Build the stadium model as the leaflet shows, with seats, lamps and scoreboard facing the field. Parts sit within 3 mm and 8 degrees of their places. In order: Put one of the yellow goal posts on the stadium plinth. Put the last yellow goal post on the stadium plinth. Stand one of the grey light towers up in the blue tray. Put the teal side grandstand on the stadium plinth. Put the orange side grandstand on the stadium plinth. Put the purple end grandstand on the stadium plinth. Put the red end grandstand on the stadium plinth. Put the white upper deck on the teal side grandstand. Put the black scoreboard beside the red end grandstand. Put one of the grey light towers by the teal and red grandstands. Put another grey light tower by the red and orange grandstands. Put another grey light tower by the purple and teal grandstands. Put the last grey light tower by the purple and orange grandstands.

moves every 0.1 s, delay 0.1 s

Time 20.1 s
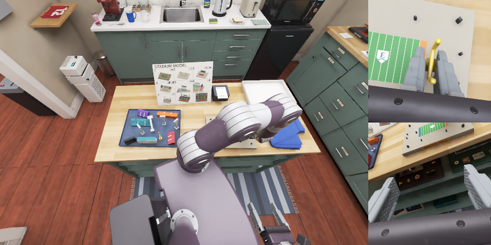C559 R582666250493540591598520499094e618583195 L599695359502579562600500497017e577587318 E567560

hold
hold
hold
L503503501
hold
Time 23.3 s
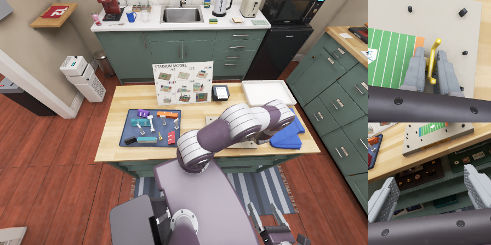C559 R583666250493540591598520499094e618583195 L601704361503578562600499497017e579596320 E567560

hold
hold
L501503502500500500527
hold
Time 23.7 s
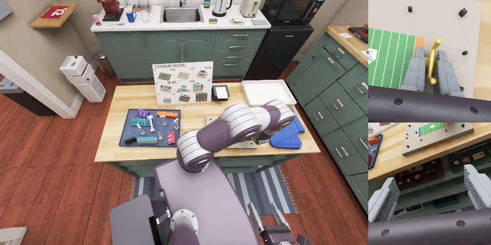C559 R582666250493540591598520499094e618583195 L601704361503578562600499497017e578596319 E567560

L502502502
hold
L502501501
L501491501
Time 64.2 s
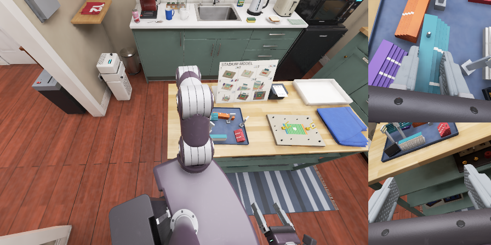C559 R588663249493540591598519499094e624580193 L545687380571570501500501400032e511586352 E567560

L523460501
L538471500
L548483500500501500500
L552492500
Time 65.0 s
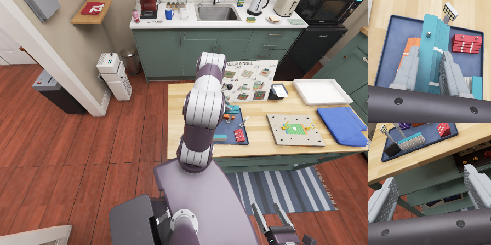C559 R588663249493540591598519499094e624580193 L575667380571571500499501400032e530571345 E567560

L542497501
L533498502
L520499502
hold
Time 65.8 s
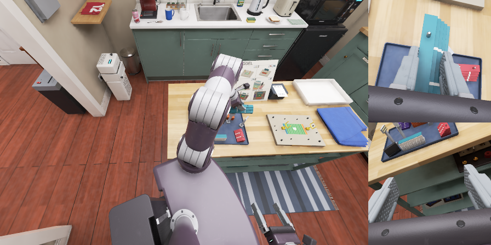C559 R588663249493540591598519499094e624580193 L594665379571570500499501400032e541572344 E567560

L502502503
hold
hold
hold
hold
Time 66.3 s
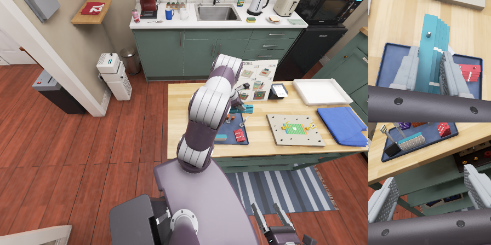C559 R588663249493540591598519499094e624580193 L594666380571570500499501400032e541572344 E567560

B503499500
B512496500
B525491500
B538486500
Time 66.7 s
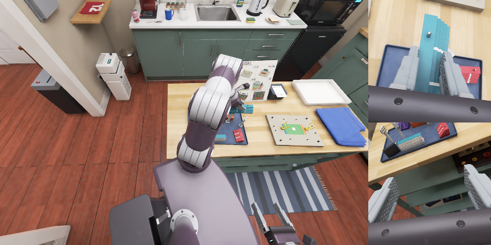C559 R589663249493540591598519499094e625580193 L596665380571570500499501400032e542572344 E567560

B548483500
B559478498
B562477498
B560479501
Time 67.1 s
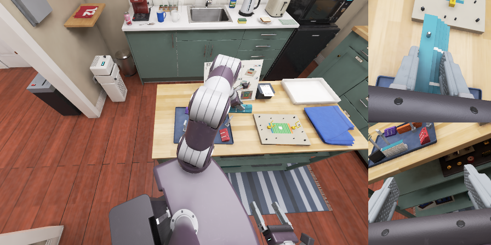C559 R584665251493540592598520499094e614581198 L590666382570571500499501400032e530574349 E567560

B554482502
B547484502
B538486501
B528490500
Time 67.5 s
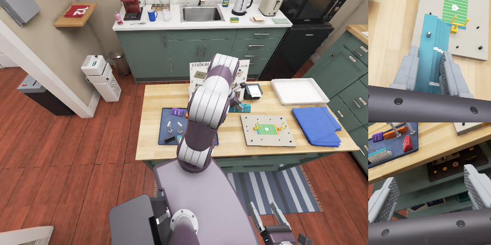C559 R582664250493540591598520499094e615581195 L588666382571571500499501400032e530573347 E567560

B515495500
hold
R497500504
hold
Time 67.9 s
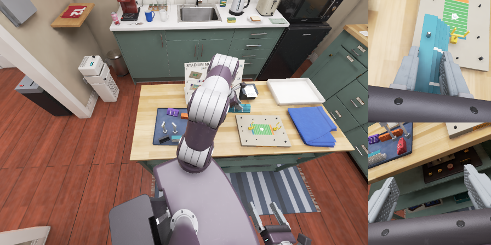C559 R581664250493540591598520499094e617581195 L588666382571571500499501400032e531573347 E567560

hold
hold
hold
hold
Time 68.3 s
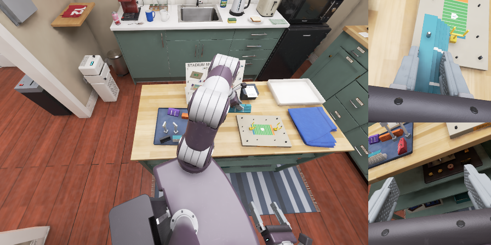C559 R583664250493540591598520499094e618581196 L589666382571571500499501400032e533573347 E567560

hold
hold
hold
L513508502
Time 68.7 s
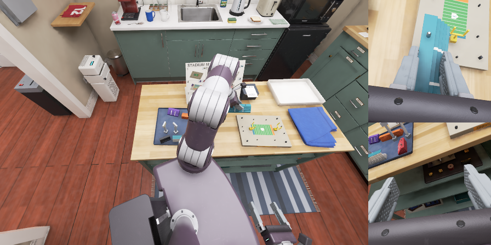C559 R583664250493540591598519499094e619581196 L589666382571571500499501400032e533573347 E567560

L526514502
L537519502
L544521503500500500500
L548523502
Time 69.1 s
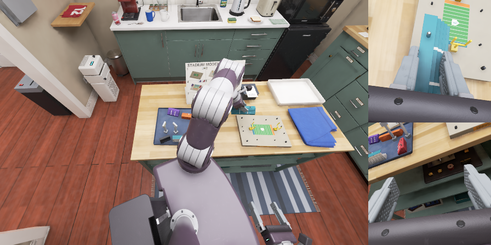C559 R583664250493540591598519499094e619581196 L600672381571571499498500400032e539578348 E567560

L550523502
L550524502
L551524502
L550523503500500499500
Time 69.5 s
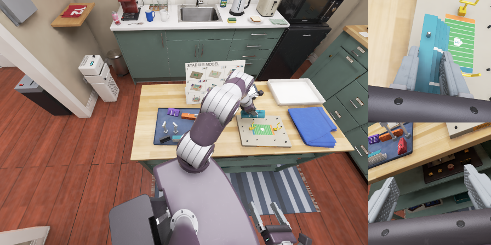C559 R583664250493540591598519499094e618581195 L621682381570571499498500400032e551590349 E567560

L548522503
L538522503
R500501503 L528521504
L516513504
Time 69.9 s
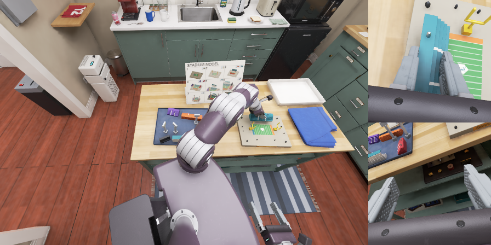C559 R582664250493540591598519499094e618581195 L637691380570571498498500400032e561605348 E567560

L507506504
hold
hold
hold
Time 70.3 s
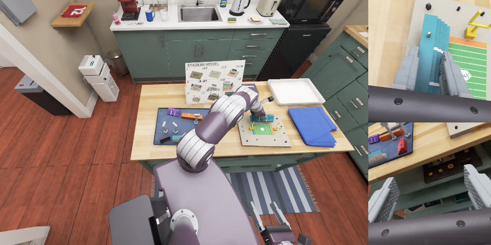C559 R582664250493540591598519499094e618581195 L640692381571570499498500400032e563609348 E567560

hold
L503503503
L503504503500500498500
L502506503
L502507503
L503507503
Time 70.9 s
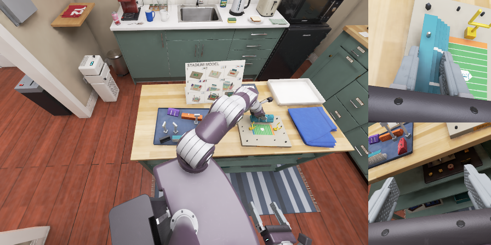C559 R582664250493540591598519499094e618581195 L639694380572569499498500400032e563610348 E567560

L504507503
L503508504
L502508504
L503507504
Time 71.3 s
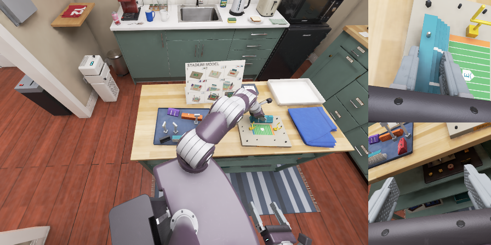C559 R582664250493540591598519499094e618581195 L640696380572569499498500400032e563612348 E567560

L503508504
L503508504
L503507504
L503508504
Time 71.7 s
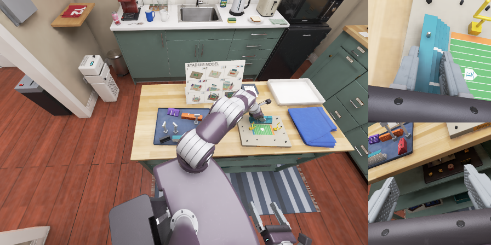C559 R582664250493540591598519499094e618581196 L640698380572569498498500400032e563614348 E567560

hold
hold
L504504505500500500500
hold
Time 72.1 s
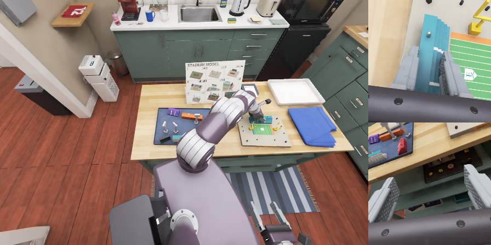C559 R583664251493540591598519499094e619581196 L640698381572569498498500400032e563615349 E567560

hold
hold
L503503504500500500500
hold
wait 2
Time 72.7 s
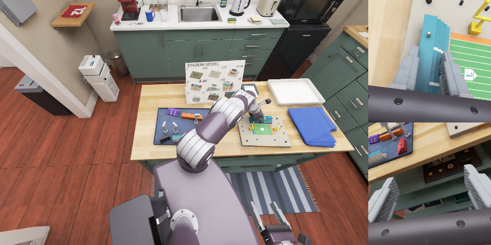C559 R582664250493540591598519499094e618581196 L640698381572569498498500400032e563615348 E567560

L503503504500500500527
hold
hold
hold
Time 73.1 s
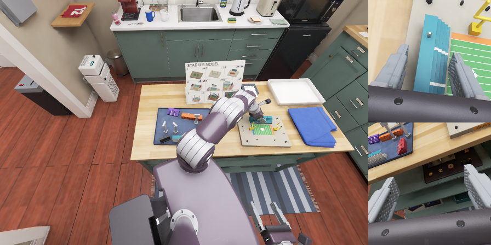C559 R582664250493540591598519499094e618581196 L640698381572569498498500400059e563615348 E567560

hold
L502496503
L499487503
L486482504500500501500
L468484504500501503500
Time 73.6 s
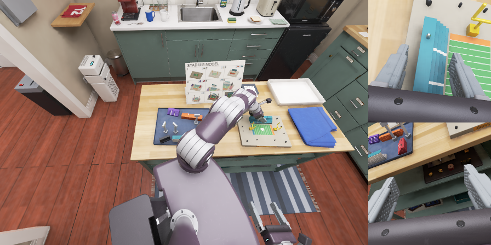C559 R582664250493540591598520499094e618581195 L639695380572569498498500400059e563612348 E567560

L456488505500502504500
L450491505499502504500
L448492505499502504500
L448492505499502504500
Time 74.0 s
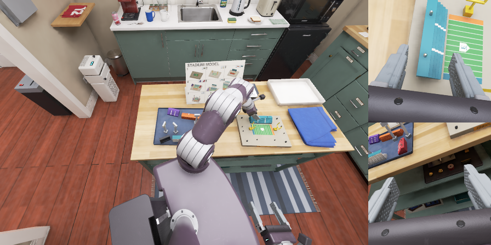C559 R582664250493540591598520499094e618581196 L622688381570572498497500400059e554598350 E567560

L448492505499503504500
L448492505500503504500
L448492505500502504500
L448493505499502505500
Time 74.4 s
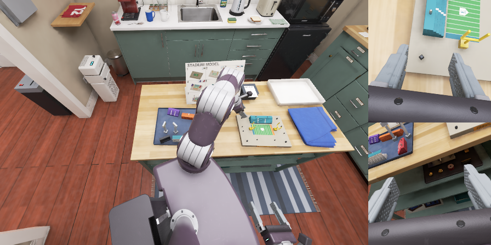C559 R583664250493540591598520499094e618581196 L599684383566575496494501400059e542588352 E567560

L448492505499502505500
L448492506499502504500
L447492506500502504500
L447492505500502504500
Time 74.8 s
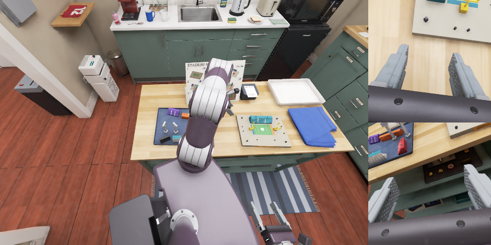C559 R583664250493540591598520499094e619581196 L577679384562578495492500400059e530580353 E567560

L447492505499502504500
L448491506499502504500
L448491506500502505500
L447492506500502505500
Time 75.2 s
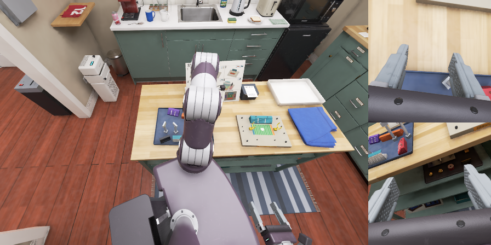C559 R583664250493540591598519499094e619581196 L555675385558581494490500401059e518574353 E567560

L447492505499502504500
L447492506499502504500
L450502506500502504500
L455517505500502504500
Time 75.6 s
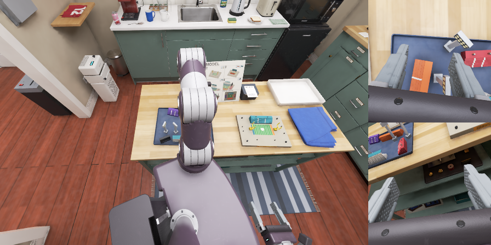C559 R583664250493540591598519499094e619581196 L532670386554584493487500401059e506570352 E567560

L469532504
L485544504
L495547503
L499541502
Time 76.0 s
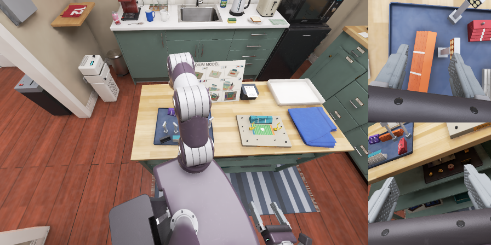C559 R583664250493540591598519499094e619581196 L519681387551586492485499401059e499579356 E567560

L500529502
L500513503501500501500
hold
L500502502
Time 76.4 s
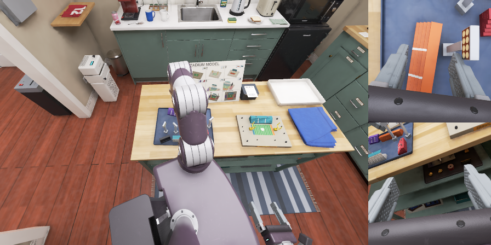C559 R583664250493540591598519499094e619581195 L518693387550586492485499401059e498587359 E567560

hold
hold
hold
L499503503
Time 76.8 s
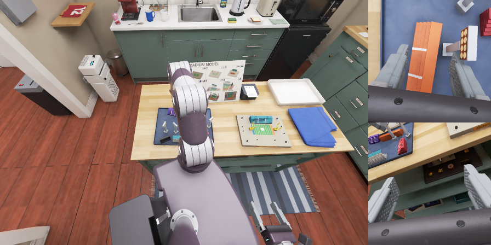C559 R583664250493540591598519499094e619581196 L518693387550586492485500401059e498587359 E567560

hold
L499502503
hold
hold
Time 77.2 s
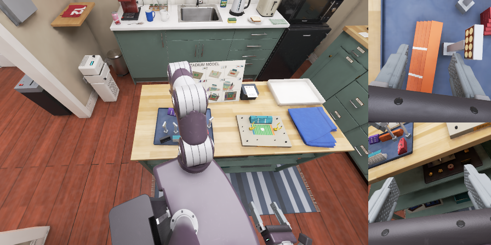C559 R583664250493540591598519499094e619581196 L518693387550586492485500401059e498588359 E567560

hold
L500514502499500501483
L500524502
L500527502
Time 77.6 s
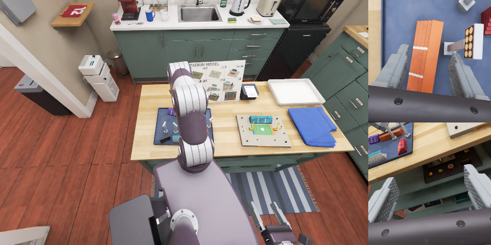C559 R583664250493540591598519499094e619581196 L518694387550586492485499401045e498589360 E567560

L500523503
L500515502
hold
hold
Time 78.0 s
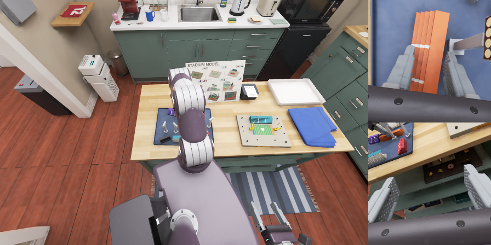C559 R583664250493540591598519499094e619581195 L518703387550586491485499401042e498596361 E567560

hold
hold
L500502503500500500460
L500502503500500500460
L500502502500500500460
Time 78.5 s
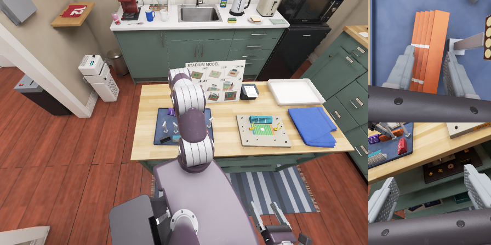C559 R583664250493540591598519499094e619581196 L518703387549587492485499401042e497596361 E567560

hold
hold
L501502503499500500460
hold
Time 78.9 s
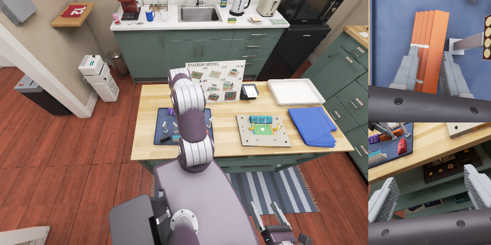C559 R583664250493540591598519499094e619581196 L518703387549587492485499401033e497596361 E567560

hold
L500496502
L500483502
L500468503
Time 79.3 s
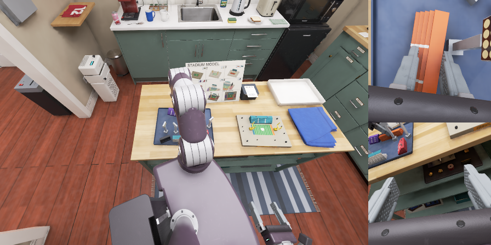C559 R583664250493540591598519499094e619581195 L518701387549587492485499401032e498596361 E567560

L500456502500500500500
L500450502
L501448502
L509452499
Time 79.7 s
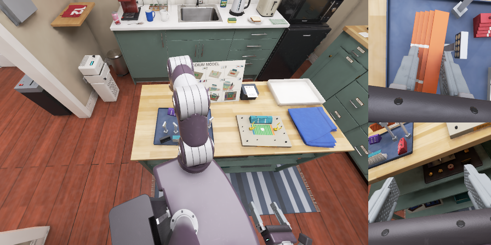C559 R583664250493540591598519499094e619581196 L518682387549587493486500401032e499580357 E567560

L523460494
L537474489499499500500
L546490485
L550501483499499499500
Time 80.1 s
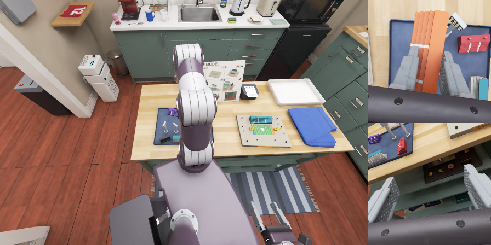C559 R583664250493540591598519499094e619581196 L529667383549587493487499401032e505566350 E567560

L552505483500499499500
L552506484500498499500
L551506483
L551505482500498500500
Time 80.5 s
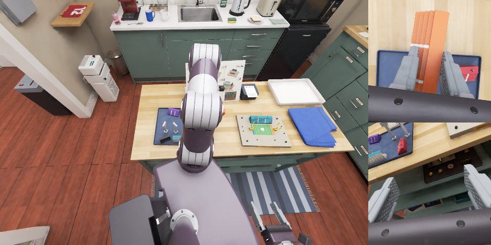C559 R583664250493540591598519499094e619581196 L551668375549587494489499401032e517564346 E567560

L552504483500498500500
L552505483
L552505484500499499500
L552505484500498499500
